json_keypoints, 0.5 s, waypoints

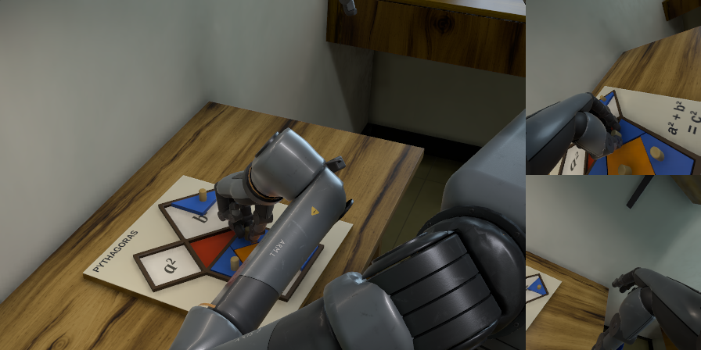R 542 -246 1123, 0 0 -100, 100 0 0, 96, tips 17 -13 122, 29 106 124, 6 107 125, -18 107 121. L 485 -8 839, 4 -1 -100, -96 27 -4, 4, tips 17 -36 123, 25 -58 125, 6 -54 124, -14 -42 57. Camera -128 715 1582, 52 -64 -56, -78 -63 0
{"right": {"points": [542.1, -246.5, 1242.6, 484.1, -246.4, 1122.6, 600.1, -246.5, 1122.5], "thumb": [16.8, -12.7, 121.9], "index": [29.1, 105.9, 123.5], "middle": [5.6, 107.0, 124.6], "ring": [-18.0, 106.8, 121.1]}, "left": {"points": [480.2, -6.3, 959.3, 473.6, -4.7, 838.9, 496.9, -11.2, 840.0], "thumb": [16.6, -35.5, 123.2], "index": [24.5, -58.4, 124.7], "middle": [5.6, -53.9, 124.1], "ring": [-13.5, -42.4, 56.9]}}

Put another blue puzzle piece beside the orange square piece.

{"right": {"points": [542.3, -246.7, 1242.3, 484.3, -246.7, 1122.4, 600.3, -246.8, 1122.3]}, "left": {"points": [481.0, -6.3, 958.6, 466.2, -2.4, 837.9, 505.7, -13.4, 839.6], "thumb": [16.5, -26.9, 123.2], "index": [25.6, -65.5, 124.6], "middle": [5.6, -64.8, 123.9], "ring": [-13.5, -40.7, 61.9]}}
